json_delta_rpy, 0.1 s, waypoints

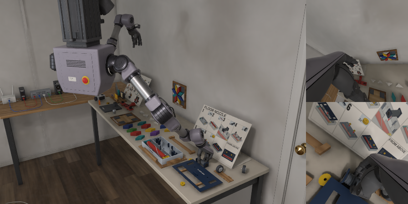R 209 -650 24, -14 11 -98, 77 -62 -18, 25, tips 14 23 124, 22 62 125, 5 63 125, -11 41 60, -27 38 54. L 643 -31 668, 0 0 -100, -100 0 0, 96, tips 15 12 123, 26 -105 124, 5 -106 125, -16 -106 122, -40 -102 103. Base. Camera -1257 -898 967, 87 34 -35, 36 -93 -2

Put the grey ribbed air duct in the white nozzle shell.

{"right": {"position": {"x": 0.5, "y": 2.0, "z": 18.0}, "rotation": {"roll": -0.4, "pitch": -0.4, "yaw": 0.0}, "grip": 0.11, "thumb": {"thumb_x": 2.6, "thumb_y": 24.2, "thumb_z": -6.6}, "index": {"index_x": -0.9, "index_y": -10.2, "index_z": -3.3}, "middle": {"middle_x": 0.0, "middle_y": -8.4, "middle_z": -3.6}, "ring": {"ring_x": 0.0, "ring_y": 1.0, "ring_z": -3.0}, "little": {"little_x": 0.0, "little_y": 1.0, "little_z": -2.0}}, "left": {"position": {"x": 0.0, "y": 0.1, "z": -0.1}}, "base": {"forward": -0.1, "left": 0.0, "turn_left": 0.0}}
